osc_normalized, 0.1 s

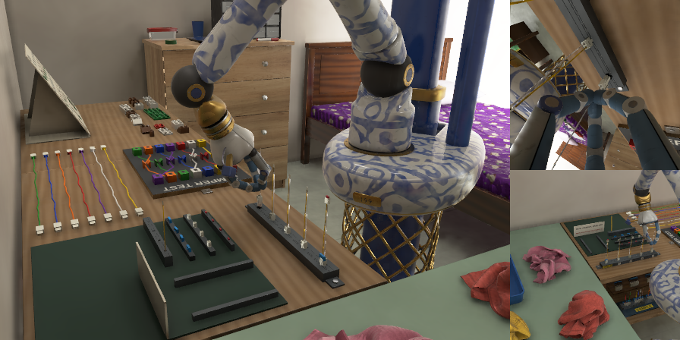R 337 -159 70, -48 25 -84, -8 -97 -24, 0, tips 0 -8 146, 5 2 145, -7 4 146. Camera 1073 298 430, -79 -50 -36, -54 84 1

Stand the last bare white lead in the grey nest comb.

[-0.004, -0.003, -0.008, 0.000, 0.000, 0.000, 1.00, 0.000, 0.000, 0.000, 0.000, 0.000, 0.000, 0.000, 0.000, 0.000]
